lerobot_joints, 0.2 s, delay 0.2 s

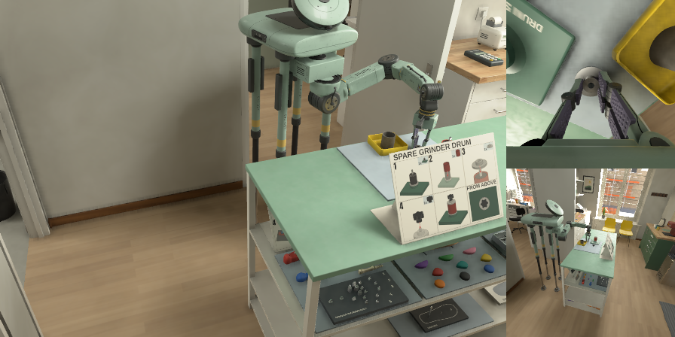R joints -88 105 81 112 -107 -93 -136, 613 219 918, 0 0 -100, -94 -34 0, 25. Torso joints 618. Base. Camera 1624 -1267 1891, -70 45 -55, 54 84 0
{"j1.pos": -87.5, "j2.pos": 105.0, "j3.pos": 80.6, "j4.pos": 111.7, "j5.pos": -107.3, "j6.pos": -93.0, "j7.pos": -136.0, "grip.pos": 21, "t1.pos": 618.0, "forward.pos": 0.0, "left.pos": 0.0, "turn_left.pos": 0.0}

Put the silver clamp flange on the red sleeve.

{"j1.pos": -84.1, "j2.pos": 110.3, "j3.pos": 75.4, "j4.pos": 103.2, "j5.pos": -113.2, "j6.pos": -98.7, "j7.pos": -133.7, "grip.pos": 12, "t1.pos": 618.3, "forward.pos": 0.2, "left.pos": 0.0, "turn_left.pos": 0.0}
